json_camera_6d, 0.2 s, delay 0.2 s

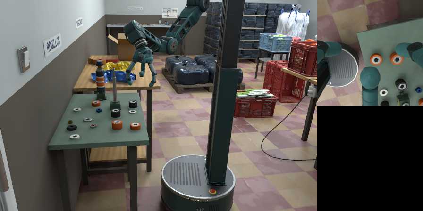R -81 -107 1226, -9 96 25, -83 -21 51, 68, tips 0 -55 151, 44 25 153, 19 -11 101. Base. Camera 636, 2 -93 -36
{"arm": {"position": [-0.081, -0.107, 1.226], "rotation": [-0.549, 0.158, -0.821, -0.830, -0.214, 0.514], "gripper": 0.068, "thumb": [0.000, -0.055, 0.151], "index": [0.044, 0.025, 0.153], "middle": [0.019, -0.011, 0.101]}, "base": [0.000, 0.000, 0.000]}

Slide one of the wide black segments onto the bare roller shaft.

{"arm": {"position": [-0.081, -0.073, 1.239], "rotation": [-0.549, 0.157, -0.821, -0.830, -0.214, 0.515], "gripper": 0.063, "thumb": [0.000, -0.048, 0.148], "index": [0.044, 0.025, 0.153], "middle": [0.019, -0.010, 0.099]}, "base": [0.000, 0.000, 0.000]}
